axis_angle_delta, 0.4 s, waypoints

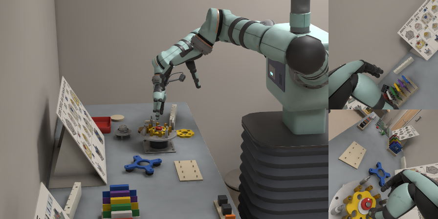R 445 -255 136, 1 0 -100, 37 93 0, 26, tips 12 13 104, 13 66 106, 5 37 62. L 437 239 404, 0 0 -100, -100 0 0, 81, tips 13 10 103, 18 -89 104, 3 -90 105. Base. Camera 646 1688 859, -11 -94 -34, -99 11 0

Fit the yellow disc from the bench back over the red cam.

right position: -8.6 -8.8 -0.5; rotation: -0.01 0.05 -1.00 2.9; gripper: 5.7; thumb: 0.0 -2.2 0.0; index: 0.0 2.2 -0.1; middle: 0.0 0.0 0.0
left position: -0.1 0.0 0.0; rotation: 0.05 -1.00 0.02 0.1
base: 0.0 0.0 0.0
